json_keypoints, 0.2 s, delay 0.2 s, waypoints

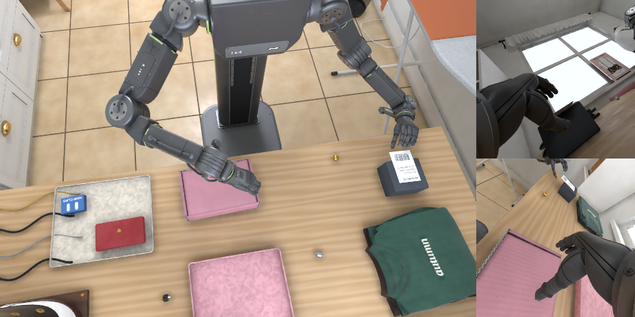R 489 -105 133, 1 -10 -99, 24 97 -10, 81, tips 13 -11 103, 18 89 104, 3 90 105, -11 90 102, -23 87 86. L 419 475 79, 82 -47 -32, -28 16 -95, 56, tips 13 -5 105, 18 -73 106, 4 -74 106, -10 -74 102, -24 -76 91. Base. Camera 752 -178 1035, -36 8 -93, 16 99 2
{"right": {"points": [487.9, -92.9, 252.3, 476.9, -153.9, 137.9, 500.8, -56.7, 127.9], "thumb": [12.6, -10.7, 103.0], "index": [17.5, 88.9, 104.2], "middle": [3.2, 89.9, 105.1], "ring": [-10.7, 90.2, 102.1], "little": [-23.5, 86.9, 86.3]}, "left": {"points": [321.1, 532.2, 117.5, 408.8, 481.7, 42.7, 430.1, 469.3, 114.7], "thumb": [12.8, -4.8, 104.8], "index": [17.5, -73.4, 105.7], "middle": [3.6, -73.5, 105.6], "ring": [-10.3, -74.2, 102.1], "little": [-23.5, -76.0, 91.4]}, "base": [0.0, 0.0, 0.000]}

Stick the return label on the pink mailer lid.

{"right": {"points": [487.8, -93.4, 252.1, 476.9, -154.6, 137.8, 500.9, -57.4, 127.8], "thumb": [12.7, -10.7, 103.7], "index": [18.1, 88.9, 104.5], "middle": [3.2, 89.7, 105.1], "little": [-23.8, 88.0, 85.6]}, "left": {"points": [329.0, 531.7, 117.6, 417.8, 480.6, 46.3, 436.9, 469.3, 111.2], "thumb": [12.8, -8.8, 104.8], "index": [17.5, -69.4, 105.7], "middle": [3.6, -68.5, 105.6], "ring": [-10.3, -69.2, 102.1], "little": [-23.5, -71.0, 91.4]}, "base": [0.0, 0.7, 0.000]}
